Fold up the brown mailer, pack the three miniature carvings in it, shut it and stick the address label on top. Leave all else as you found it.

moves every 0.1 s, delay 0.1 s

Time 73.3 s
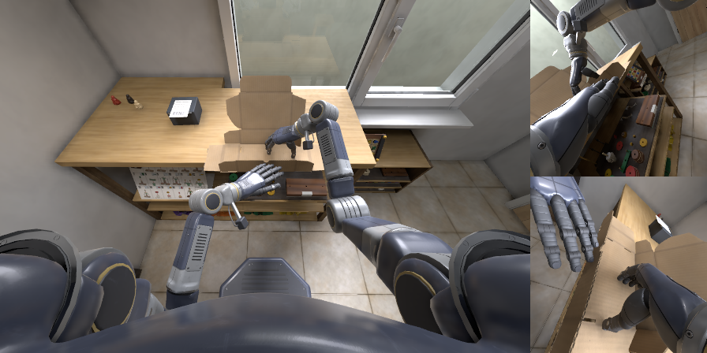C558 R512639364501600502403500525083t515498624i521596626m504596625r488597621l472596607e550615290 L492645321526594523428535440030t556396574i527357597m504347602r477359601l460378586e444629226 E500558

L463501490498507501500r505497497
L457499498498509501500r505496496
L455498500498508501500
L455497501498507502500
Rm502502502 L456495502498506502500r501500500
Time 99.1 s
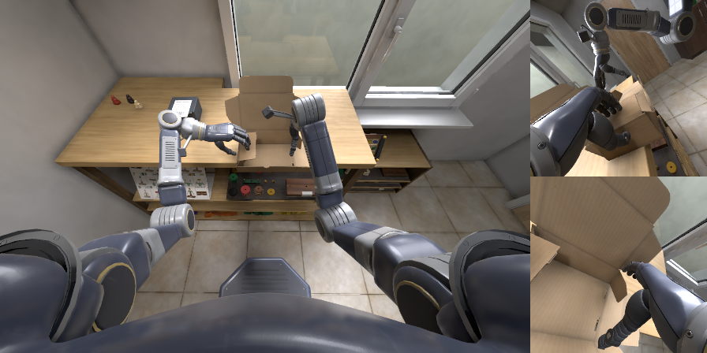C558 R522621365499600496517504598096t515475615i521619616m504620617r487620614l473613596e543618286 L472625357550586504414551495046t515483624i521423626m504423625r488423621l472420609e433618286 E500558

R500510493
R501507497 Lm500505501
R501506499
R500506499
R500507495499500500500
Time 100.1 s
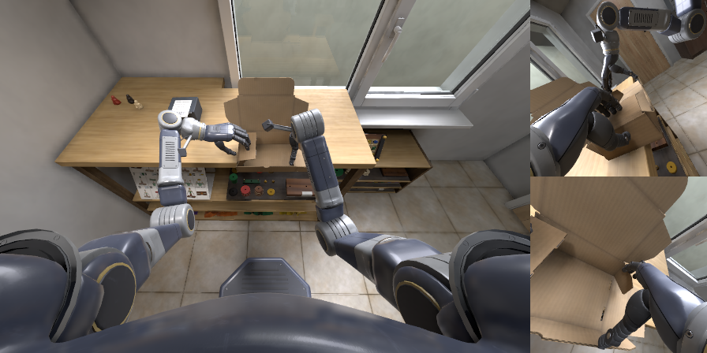C558 R522626359499600498518502598096t515475615i521619616m504627614r487620614l473613596e544622278 L472626357550586504414551494046t515483624i521423626m504423626r488423621l472420609e434618287 E500558

R500511490500501499500m499484506
R500514493505502499500m498481507
R500515495507503499500m498480507
R499515497506504498500t500503502i500498501m498490503r500495503l499499501 Lm500505499
R497513500503507499500t501507504i500496502m498493502
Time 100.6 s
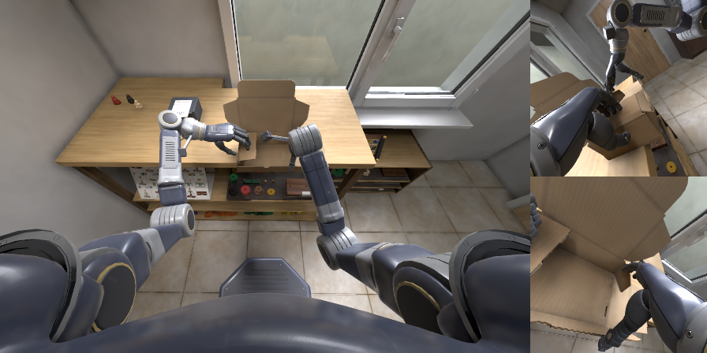C558 R522629356501600509519491598096t514473614i521619616m506627614r487620614l473614595e545626270 L473626358550586504414550494046t515483624i521423626m504423626r488423621l472420609e434618287 E500558

R495510501499510500500
R494508502497511500500m501497502 Lm500500501
R493507502497511500500 Lm500498501
R493506502498511501500t501503501 Lm500497501
R494506502498511501500m501495503 Lm500497500
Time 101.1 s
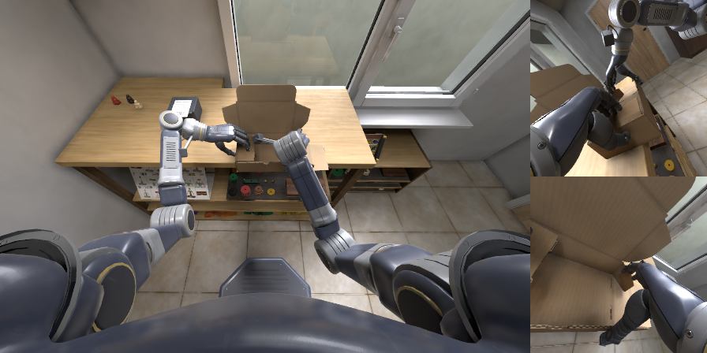C558 R519630357505599514535485592096t514479618i521615618m503625613r487616616l472612597e543626270 L473627357549587503413549494044t515483624i521423626m504427625r488423621l472420609e434618286 E500558

R494506502497511501500l500499500 Lm500497500
R494505503497510501500
R496505502498506501500t503500500
Rt503499500i500501500
Lt501499501
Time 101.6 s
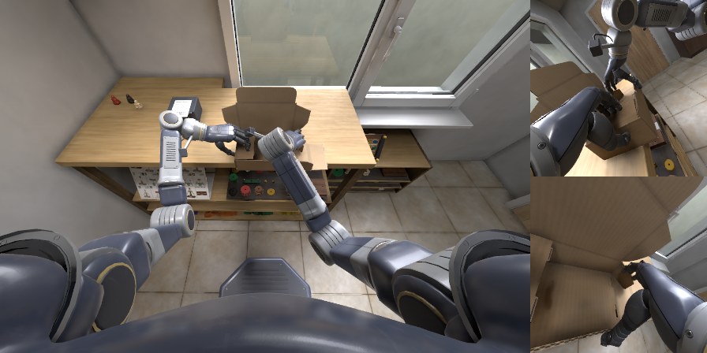C558 R516631359507599513551485585096t512479617i521615618m504625614r487615617l473608599e539624274 L472627357549587503413549494047t514485624i521423626m504422625r488423621l472420609e434618286 E500558

Rt504498500m500496503
Lt501498501
Rt503498499i500501499
Lt501497500
hold
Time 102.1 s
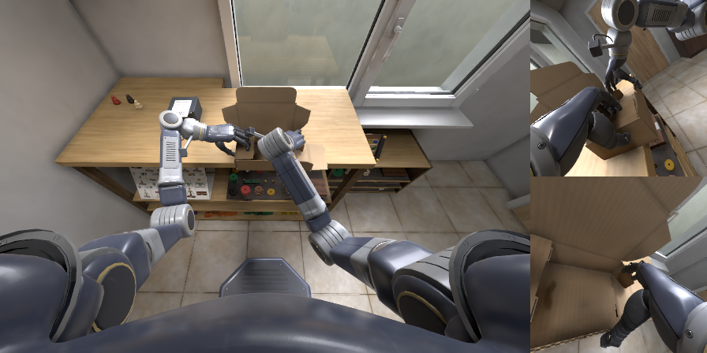C558 R516631359507599513551485585096t512477617i521616618m503626614r487615617l473608600e539624274 L472627357549587504413549494047t514485625i521423626m504422625r488423621l472420609e434618286 E500558

Rm501495502 L502502500499501506500t501497499
L503504501499502514500
L504506501499502518500t501498499
L504508500499501519500
L502506500499500513500
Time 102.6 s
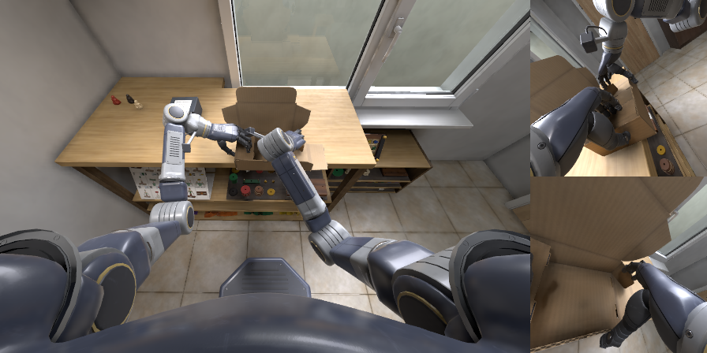C558 R516631359507599513551485585096t513477616i521617617m504626614r487615617l473608600e539624274 L473629358533594501406533495045t515482624i521423626m504422625r488423621l472420609e433616289 E500558

Rt502501501i500499501m500495503 Lt501500500
Lt500501500m500501500
hold
Rt502500500
Ri500501499 L500505500500500505500
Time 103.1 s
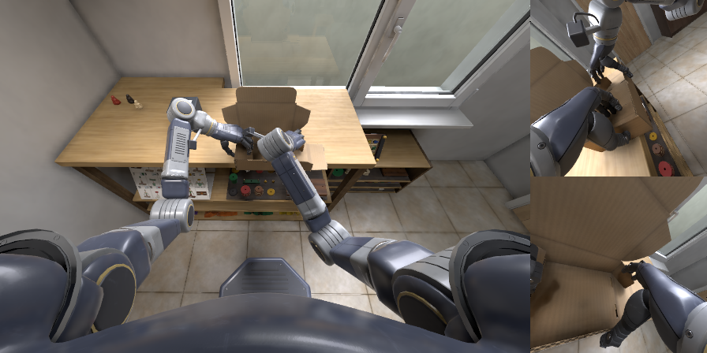C558 R516631359507599513551485585096t513477617i521616618m503626614r487615617l473608600e539624274 L472630358523597501403523495045t516482624i521423626m504422625r488423621l472420609e433615290 E500558

Rt502499499 L499511500500500512500t499501501
L498515500499500514500
L497516500499500512500t500498500i500503500r500502500l500504500
L498514500500505509500t500494499m500502500r500506500l500506500
Rt501501501 L500512501500511506500t500492499i500504500
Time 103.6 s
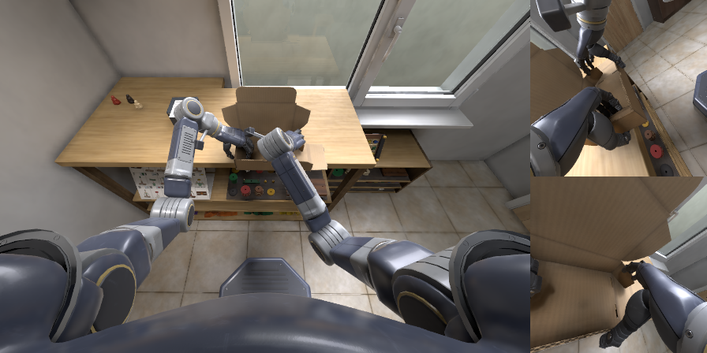C558 R516631359507599513551485585096t514476616i521617617m503626614r487615617l473608599e539624274 L471636358505600500400505495046t515483625i521423626m504422625r488423621l472421609e433614291 E500558

Ri500499501 L501507501500509503500t500493499i500504499m500503499r500505500l500503500
Lt500495499i500504499r500501500l500503500
L500501499500501500500t500496500i500504500m500503500
Rt502499500 Li500504500r500501500
Lt500498500r500501500l501502500
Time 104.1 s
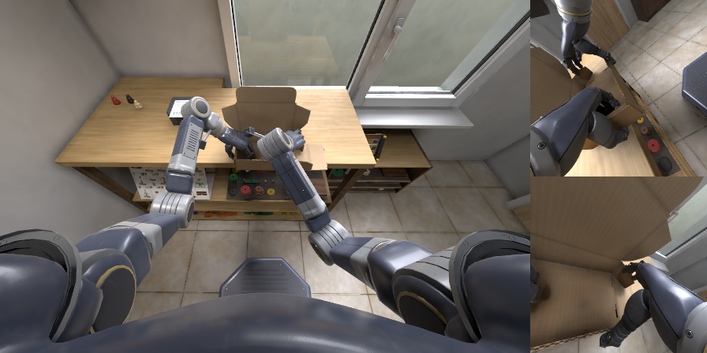C558 R516631359507599513551485585096t513477617i521616618m503626614r487615617l473608599e539624274 L471639358500600500400500507033t515474623i520426625m504426624r488428621l472428609e434612293 E500558

Ri500501499 Lt500497500i500505500m500503500l501503500
Lt500497499i500506499
L499501500500501500500t500496499m500503500
Lt501494499i500507499m500503500r500501500l500502500
L499501499500501501500t501493498m500503499
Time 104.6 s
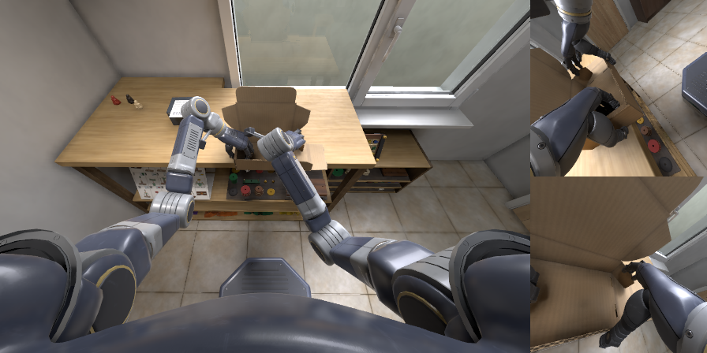C558 R516631359507599513551485585096t513476617i521617617m504626614r487615617l473609599e539624274 L471639358500600500400500507029t515473623i520428625m504428625r488429621l473431609e434612293 E500558

L499500499500501501500t501492498i500507499m500503499
L499501499500502500500t500491498i500508499m500504499r500501500l500501500
Lt500490498i500509498
L499500499500501501500t500489497i500510498r500501500
L499501499500501501500t501488497i500511498m500505499r500501500l500501500
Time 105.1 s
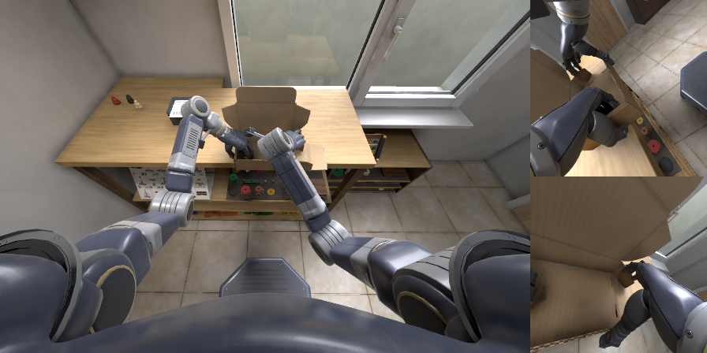C558 R516631359507599513551485585096t513476617i521617617m503626614r487615617l473609599e539624274 L470639358500600500400500510026t515471623i520430625m504430625r488430621l473433609e433612294 E500558

Rt500500499l499504497 L499501499500502500500t501487497r500502500
R502498498496496501500t500499499i500501499m501495502r500502499 Lt501486496i500512498l500501500
R506489496495490501500t501497499i500502499r500504497l500504497 Lt501484495i500513497m501506498r500502500l500501500
R509485495495486502500t501496498i500504498m501497501r500507495l500507494 L499500499500501501500
R510484494495483502500t501498499i500502499m500499501r500505497 L499500499500502501500t501482494i500515496m500507498r500502500l500501500
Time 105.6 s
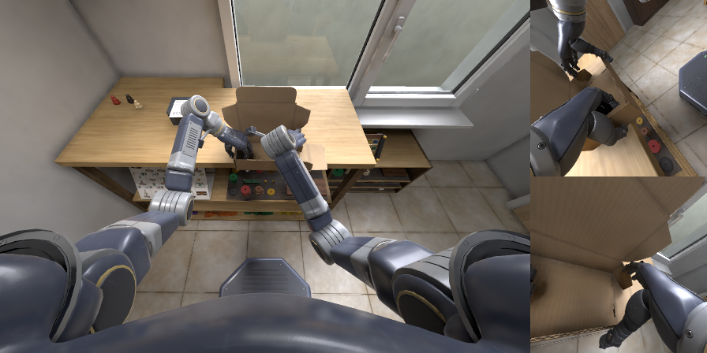C558 R517629358506599510545488589096t514475616i521618616m504622615r487617616l472611598e540624274 L470639358501600500401501511024t516469623i520430626m504431625r488433621l473434609e433611294 E500558

R510485494495482501500
R510485494495482501500t500502501i500499501m500498502r500499501l500501499 L500500499501502500500t501480493i500515496r500502500l500501500
R510485494495482502500t500504501i500497501m500499500 Lt501479492i500515496r500502499
R509485495495482502500t500502501m500498501r500497502l500498502 Lt501477492i500516496m501507498r500503499l500501500
R503490497497482501500t500504503i500494504m500494504r500494504l500496504
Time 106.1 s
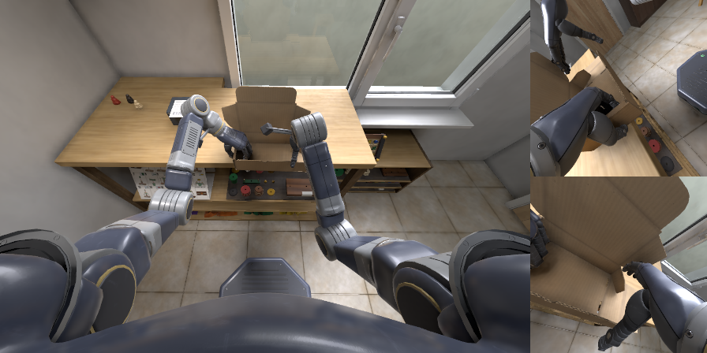C558 R522621354501600502513498599096t515475615i521619616m504620617r487621613l472616593e544623276 L470639358500600500401500514021t516468623i520432625m504433625r488435621l472436609e433611294 E500558

R495496500499482500500t500506504i500495504m500493505r500492505l500495504 L500500498t501476491i500516495m501507498l500501500
R490499502500482500500t501508505i500497502m500499500r500496503l500497502 Lt501476490i500517495m500507498l500502500
R489500501500482500500t501510504i500497501m500498500r500496502l500497502 L500500498
R490500501500482500500t500499499i500495503m500494503r500495503l500495503 L500499498500500501500t502477490i499517495m500507498r500501500l500502500
R490500502500482501500t500505503i500491506m500489506r500492504l500493505 L500499498i499515494m500506498l500502500
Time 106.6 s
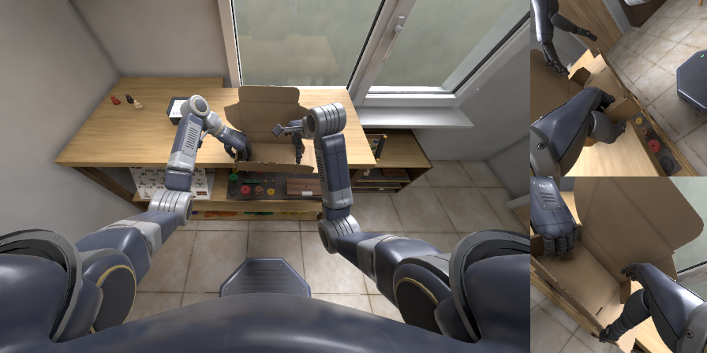C558 R520618354500600499478501598096t515483621i521613620m504616619r487614618l472611598e545622279 L470639357500600500401500514004t515458621i521439624m504439623r488437620l472438609e433611294 E500558

R490500502500482501500t500504503i500491505m500490505r500488503l500490506 L500499498t502480491i499516494m500507498r500502500l500502500
R490501501500482500500t500510504i500489503m500489502r500488501l500492505 L500500497t503478489i499518493l500502500
R490501501500482500500t500512502i500490501m500489500r500488500 Lt503477489m500507497l500502500
R490501501500482500500t500513501i500492500m500488500r500495500l500497502 L499499498
R491502502500483500500t500511500i500489500m500488500r500495500 L499499498m501508497r500502500
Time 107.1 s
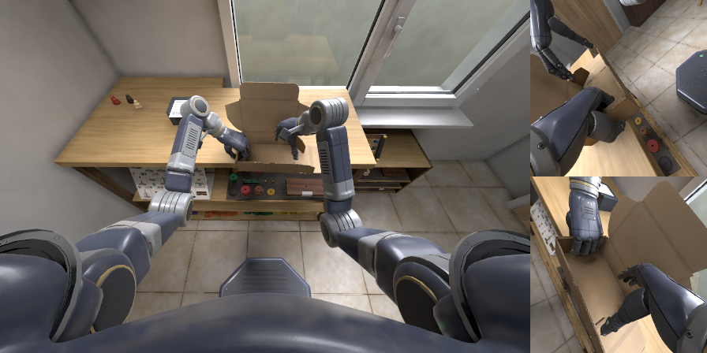C558 R514619356501600499446502584092t515492624i521598626m504599625r487597622l472599605e547620282 L469639357500600500401500514004t515459621i521440624m504440624r488439620l472441609e433612293 E500558

R491503502500483501500i500493500m500493500r500493500l500496502 L500499498
R488509504500484500500t500505499i500488500m500489500r500488500l500490504 L500500498
R483518507498486498500t500510500i500494500m500493500r500488500l500490503 L500500497
R480527510497487496500t500512500i500488500m500488500r500488500l501489502 Lt503476488i499519493m500508496r500502500l500501500
R481532511497489496500t500510500i500495500m500495500r500495500l500489500
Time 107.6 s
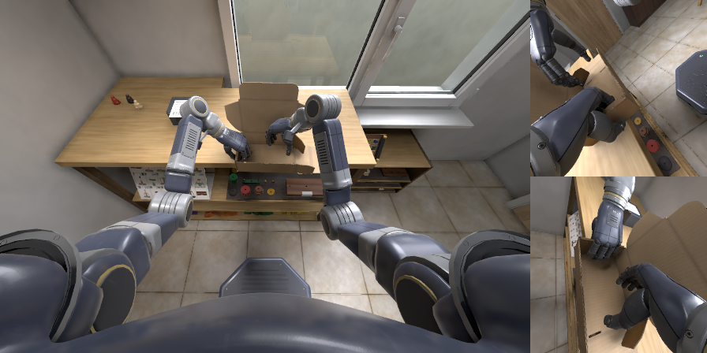C558 R507624358503600497422504563062t515506625i521583625m504583625r487584622l472589609e546617287 L469639356500600500401500514004t516459622i521440625m505441624r488441620l472441609e433612293 E500558

R487523507498494497500t500503500i500495500m500495500r500495500l500496500
R496509502500498499500t500503500i500497500l500497500 L500500499500500500500
Rt500503500l500498500
Rt500507499i500496500m500498500 Lm500508496r500502499
Rt500501500i500499500m500499500l500500499
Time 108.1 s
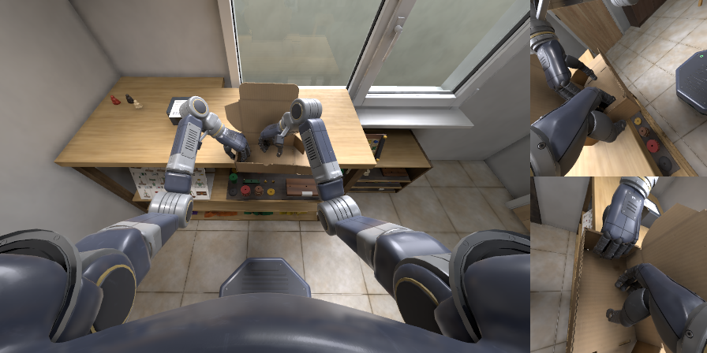C558 R502633362507600495416509554044t515516625i521576625m504576625r487576622l472580610e545615289 L469639356500600500401500514004t516459622i523441625m505441624r488442621l472442609e433612293 E500558

Rt500501500l500499500
R500499499t500499500i500501500 Lt501485494i498511496m500505498r500501500
Ri500501500 Lt500497499i499502499m500501499r500500501
Lt500501500i500499500m500499500r500499500l500499500
Lt500502500i501497500m500497500r500497500l500497500
Lt500503500i501497500m500496500r500496500l500495500
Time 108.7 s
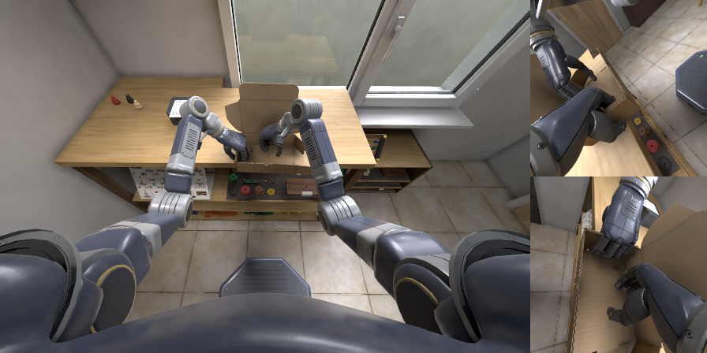C558 R502633362507600495416509554041t515519624i521575625m504575625r487576622l472578609e545615289 L469639356500600500401500514007t516461622i523439625m504440624r488441621l472442609e433612293 E500558

Lt500504500i501496500m500496500r500495500l500495500
Li501496500m500499500
Li500496500
R501502498500501500500 L501494500500499500500
R504509497501503501500 L502480503500497500500i500497501
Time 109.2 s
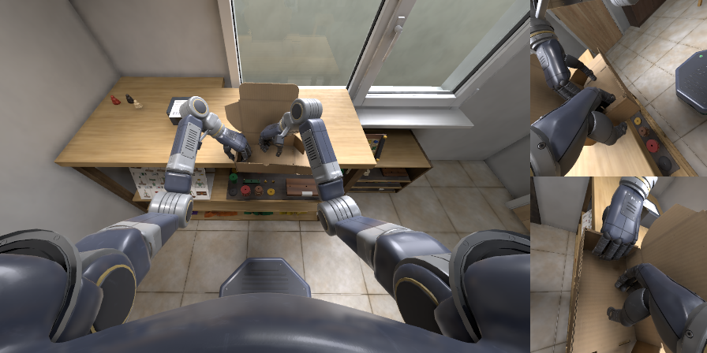C558 R502633362507600495416509554041t515519624i521575625m504575625r487576622l472578609e545615289 L469639356500600500401500514015t516465622i524435625m504437624r488436621l472436609e433612293 E500558

R506514496501505501500 L502468506500496500500t500503501i499500501m500499501r500499500l500496500
R504514497 L503464508500496500500t499505501i498501500m500498501
R502511499 L500469509500496500500t499505502r500499501l500496500
R501510500 L492482511t499504501r500499501
R501512499 L487494511500499500500i499500500m500499500
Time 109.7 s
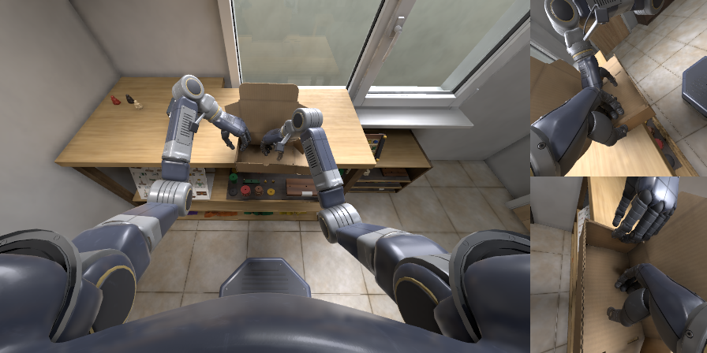C558 R503639361505600496419507558040t515519624i521574625m504575625r487576622l472578609e546618285 L469624361500600500400500507020t516470624i522434625m504435625r488434621l472432609e433606299 E500558

R502512499 L492504507
R502512498i500503501m499502501 L498509502t500501500
Ri500505501m499503501 L500512500
L500514500i500499501m500498502
Ri500505501m499503501 L499514500
